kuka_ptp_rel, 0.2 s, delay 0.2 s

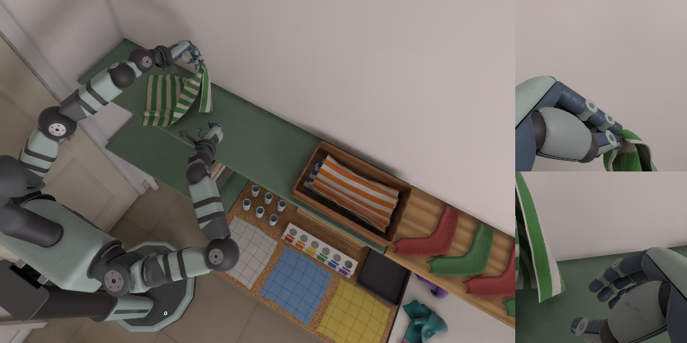R joints 123 52 80 109 47 13 13, 589 -132 550, 35 74 -57, 91 -42 0, 28, tips 13 19 104, 18 60 105, 4 60 105, -11 61 102. L joints 132 -8 40 34 26 -24 4, 732 -26 685, 44 -47 -77, -90 -17 -40, 0, tips 11 -34 105, 18 -40 105, 5 -43 107, -11 -38 102. Torso joints 839. Base. Camera 160 -536 1431, 39 17 -91, 51 -86 6

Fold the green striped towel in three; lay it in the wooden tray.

R: GRIP(28.1)
L: PTP_REL {A1 -0.06, A2 -0.06, A3 -0.04, A4 -0.12, A5 -0.01, A6 -0.06, A7 0.00}
